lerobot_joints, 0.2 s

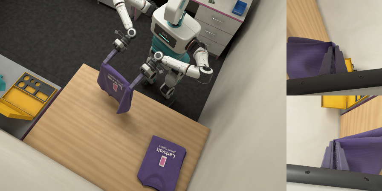R joints 133 31 -121 121 -132 67 14, 591 -120 1202, 91 0 -41, -41 0 -91, 6. L joints 123 37 -110 122 -135 74 7, 587 131 1202, 91 0 -41, 41 1 91, 6. Torso joints 403. Base. Camera 1035 559 2456, -34 -24 -91, -72 69 8
{"right_j1.pos": 133.3, "right_j2.pos": 31.1, "right_j3.pos": -121.4, "right_j4.pos": 120.6, "right_j5.pos": -132.1, "right_j6.pos": 66.8, "right_j7.pos": 14.0, "right_grip.pos": 5, "left_j1.pos": 123.5, "left_j2.pos": 37.1, "left_j3.pos": -110.2, "left_j4.pos": 121.9, "left_j5.pos": -134.9, "left_j6.pos": 74.0, "left_j7.pos": 6.7, "left_grip.pos": 5, "t1.pos": 402.9, "forward.pos": 0.0, "left.pos": 0.0, "turn_left.pos": 0.0}

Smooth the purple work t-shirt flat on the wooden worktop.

{"right_j1.pos": 133.3, "right_j2.pos": 31.2, "right_j3.pos": -121.4, "right_j4.pos": 120.8, "right_j5.pos": -132.3, "right_j6.pos": 66.8, "right_j7.pos": 14.0, "right_grip.pos": 5, "left_j1.pos": 123.5, "left_j2.pos": 37.1, "left_j3.pos": -110.2, "left_j4.pos": 121.9, "left_j5.pos": -134.9, "left_j6.pos": 74.2, "left_j7.pos": 6.8, "left_grip.pos": 5, "t1.pos": 403.0, "forward.pos": 0.0, "left.pos": 0.0, "turn_left.pos": 7.2}
